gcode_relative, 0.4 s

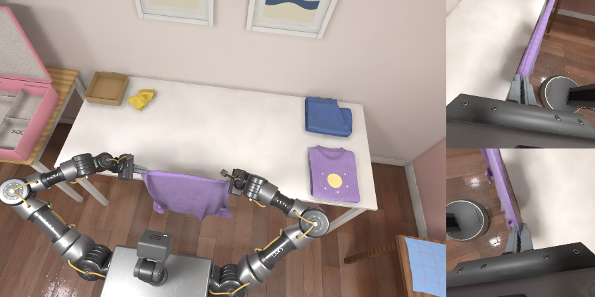R 494 -203 1118, 30 35 -89, 95 -9 29, 4. L 495 201 1116, 25 -63 -73, -97 -18 -18, 4. Base. Camera -8 -193 2344, 48 3 -88, 13 -99 4

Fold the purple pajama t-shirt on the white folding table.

T1 G91 G1 X-0.1 Y-0.3 Z-34.8 A0.0 B0.0 C0.0 S5.2
T2 G91 G1 X-0.2 Y0.1 Z-34.2 A0.0 B0.0 C0.0 S0.0
